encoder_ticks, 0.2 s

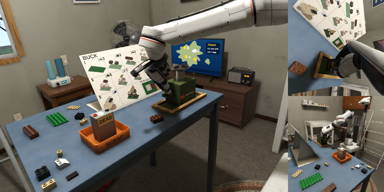R joints -28 12 90 -73 88 24, 614 103 99, -15 -46 -88, 94 -34 1, 10, tips 21 45 176, 22 88 178, 9 64 90, -14 60 80, -31 60 72. Torso joints 251. Base. Camera 70 690 398, 71 -60 -37, -67 -74 -9
1729,2187,3074,1214,3053,2325,10,21,45,176,22,88,178,9,64,90,-14,60,80,-31,60,72,251,0,0,2048

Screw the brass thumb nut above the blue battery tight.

1736,2308,2914,1124,3307,2318,0,23,59,173,24,74,174,9,64,89,-15,61,79,-30,59,72,251,0,0,2048
